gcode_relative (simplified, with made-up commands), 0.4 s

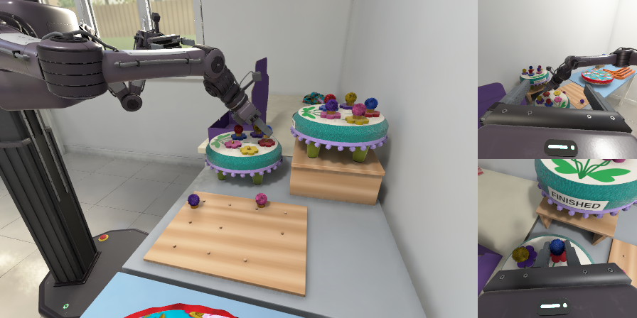R 718 -151 158, 68 7 -73, 9 -100 0, 27. L 445 92 402, 56 -83 -7, -83 -55 -12, 110. Base. Camera 564 -860 414, 8 89 -44, 99 -10 -2

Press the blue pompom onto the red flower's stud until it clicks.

T1 G91 G1 X0.2 Y-1.4 Z-0.1 A0.0 B0.0 C0.0 S15.1
